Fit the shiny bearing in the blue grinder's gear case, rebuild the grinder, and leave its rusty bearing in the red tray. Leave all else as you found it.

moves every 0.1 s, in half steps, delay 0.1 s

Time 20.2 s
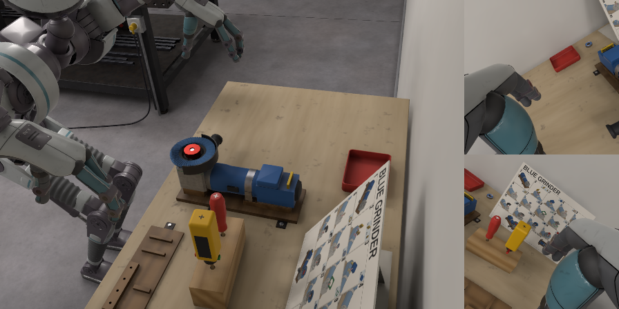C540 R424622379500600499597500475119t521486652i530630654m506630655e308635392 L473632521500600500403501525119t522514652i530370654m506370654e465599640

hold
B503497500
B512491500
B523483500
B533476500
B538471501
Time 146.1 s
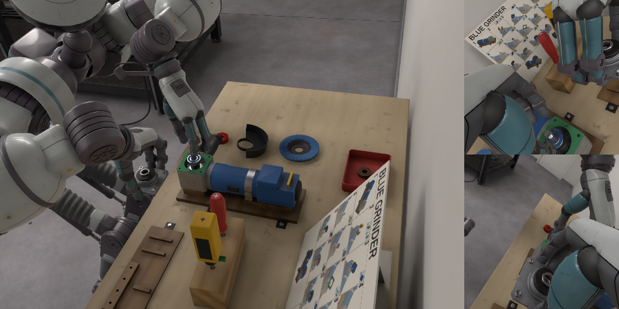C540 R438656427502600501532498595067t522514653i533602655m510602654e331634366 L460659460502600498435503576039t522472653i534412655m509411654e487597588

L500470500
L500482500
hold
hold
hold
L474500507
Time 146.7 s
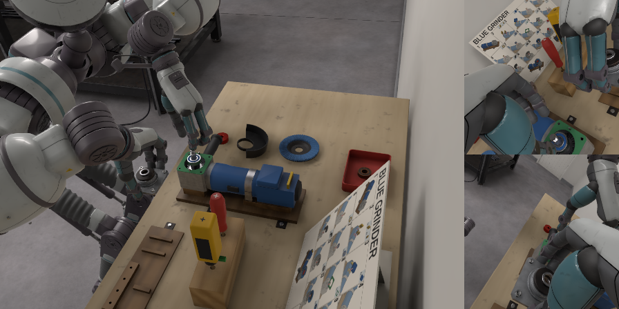C540 R438656427502600501532498595067t522514653i533602655m510602654e331634366 L460654460502600498435503576040t522472653i534412655m509411654e486595589

L445500515e491480492
L419500522e486472484
R501498503t503545489i499478497m498477494 L402500527e497494475
R515494521 L395500527e503510459
R530490546 L399500528e495494456
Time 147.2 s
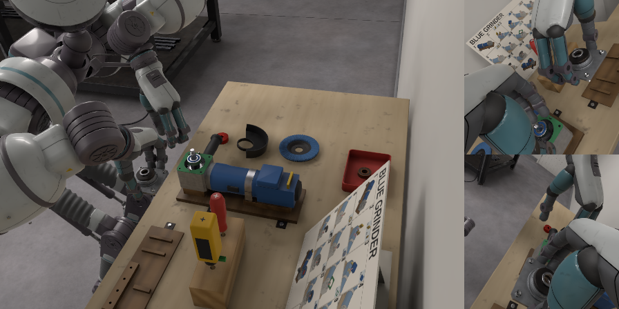C540 R438656427502600501532498595067t522514653i533602655m510602654e332634366 L443654464502600497435503576040t522472653i534412655m509411654e485592585

R545486567 L416500524e487478461
R553484584 L435500520e487480468
R558482592 L465500511e492488483
R560484591
R555490581 L500500500
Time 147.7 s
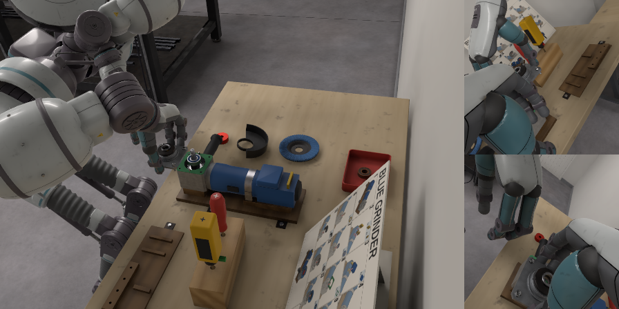C540 R450652446502600501532499595067t522514653i534602655m509602654e346613369 L423654470502600497435504576040t522472653i534412655m509411654e483588577

R543500566
R525518540
R509530515
R502524501
R499508497
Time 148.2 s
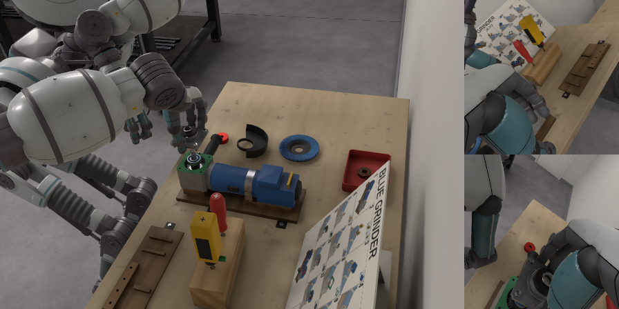C540 R460655460502600501532499595067t522514653i534602655m509602654e360601373 L423654470502600498435503576040t522472653i534412655m509411654e483588576

hold
L502500501
hold
hold
R498500499
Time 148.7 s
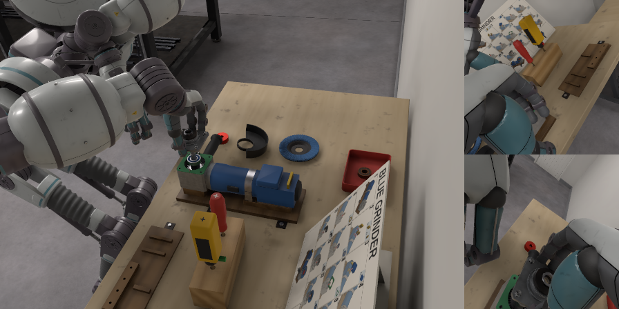C540 R460656460502600501532498595067t522514653i534602655m509602654e359602372 L423654470502600498435503576040t522472653i534412655m509411654e483588577

R499502497
Rt502544489
hold
hold
hold
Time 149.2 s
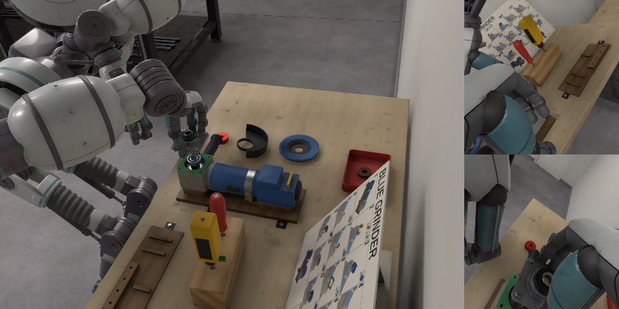C540 R460656460502600501532498595067t521514653i534602655m509602654e359602372 L423654470502600498435503576040t522472653i534412655m509411654e483588577

R501514503501500503500
R501530503
R502540501
R500540500
R500538500
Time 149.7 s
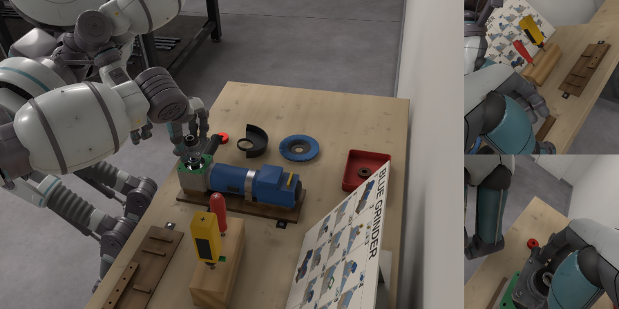C540 R460662460501600501532498595067t521514653i534602655m509602654e360603372 L423654470502600498435503576040t522472653i534412655m509411654e483588577

R499536502
R500528500
R500516500t503543490m500478494
R498506499
hold
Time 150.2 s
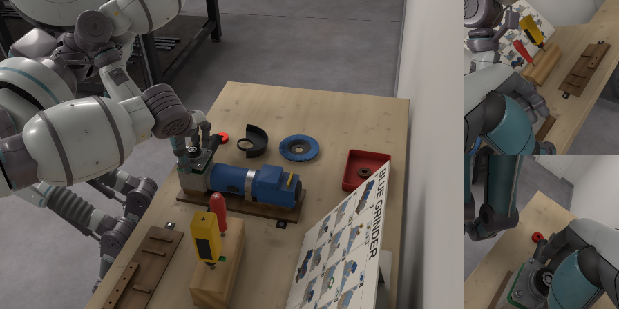C540 R460670460501600501532498595067t521514653i534601655m509602654e361605371 L423654470502600498435503576040t522472653i534412655m509411654e483588577

R500502500
R500502500
hold
R499502497
hold
R502502497
R504502498
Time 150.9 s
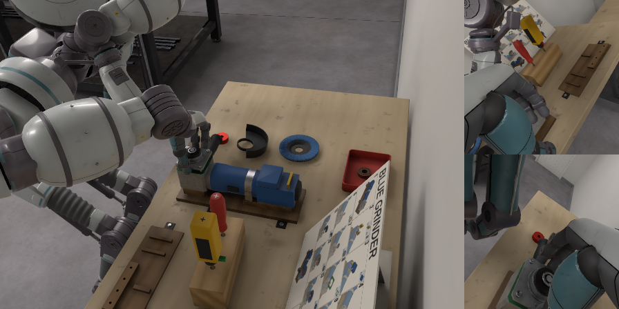C540 R460670460501600501532498595067t521514653i534602655m510602654e361606371 L423654470502600498435503576040t522472653i534412655m509411654e483588577

R504502500
R503502502
R502502504
R500500504t504543490i498479497
R498500503
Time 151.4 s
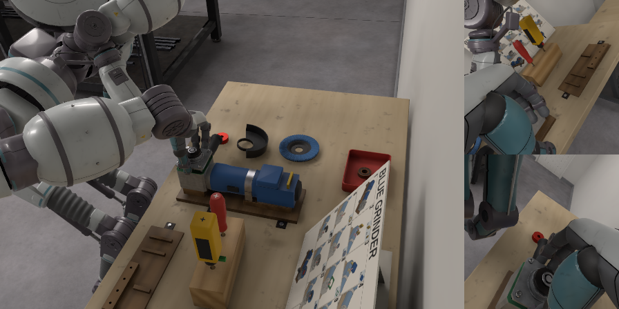C540 R460670460501600501532498595067t521514653i534601655m510602654e362605371 L423654469502600498435503576040t522472653i534412655m509411654e483588577

R496502502
R496500500
R497500498
R498502499
R501504498
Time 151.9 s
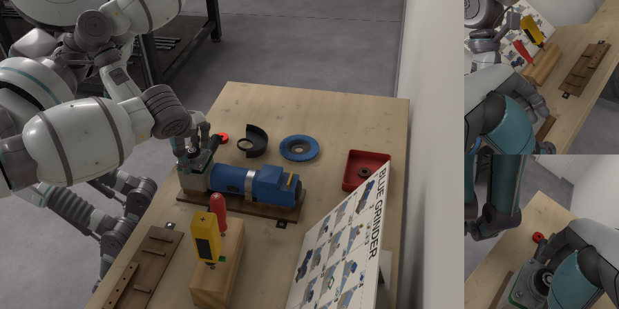C540 R460670460501600501532498595067t521514653i534601655m510602654e361605371 L424654470502600498435503576040t522472653i534412655m509411654e483588577

R503504499
Rt505544490m498478495
hold
hold
hold
